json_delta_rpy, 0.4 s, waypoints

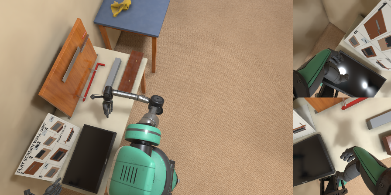R 340 -365 887, -18 78 -59, 42 -48 -77, 47, tips 15 16 124, 21 78 125, 4 78 125, -12 79 122, -27 81 109. L 533 125 930, -19 -79 -58, -42 -47 78, 48, tips 15 -15 125, 21 -78 125, 4 -79 126, -12 -79 122, -27 -81 109. Base. Camera -37 -9 2302, 7 -35 -93, -99 -16 -2

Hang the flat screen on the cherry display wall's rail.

{"right": {"position": {"x": 1.9, "y": 72.2, "z": -67.2}, "rotation": {"roll": 11.2, "pitch": 13.8, "yaw": -15.5}, "grip": 0.50, "thumb": {"thumb_x": -0.6, "thumb_y": -0.3, "thumb_z": -0.3}, "index": {"index_x": 0.0, "index_y": 0.6, "index_z": -0.1}, "middle": {"middle_x": 0.0, "middle_y": 0.2, "middle_z": 0.0}, "ring": {"ring_x": 0.0, "ring_y": -0.8, "ring_z": 0.0}, "little": {"little_x": 0.1, "little_y": 0.3, "little_z": 0.2}}, "left": {"position": {"x": 2.2, "y": 42.4, "z": -118.6}, "rotation": {"roll": -10.3, "pitch": 13.4, "yaw": 16.0}, "thumb": {"thumb_x": 0.0, "thumb_y": -0.3, "thumb_z": 0.2}, "index": {"index_x": 0.0, "index_y": 0.3, "index_z": 0.7}, "middle": {"middle_x": 0.0, "middle_y": -0.2, "middle_z": 0.0}, "ring": {"ring_x": 0.0, "ring_y": 0.2, "ring_z": 0.0}, "little": {"little_x": 0.1, "little_y": 0.1, "little_z": 0.0}}, "base": {"forward": 0.0, "left": -0.1, "turn_left": 0.0}}
